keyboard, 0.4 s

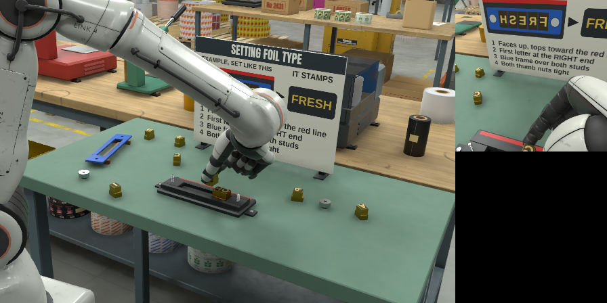R -11 480 1069, -49 82 28, 49 -1 87, 7, tips 22 46 176, 22 84 178, 9 64 89, -14 61 80, -31 59 72. Base. Camera 553, 2 37 93, 100 -4 0

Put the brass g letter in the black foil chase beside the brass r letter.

> a1 f2 w1 x7
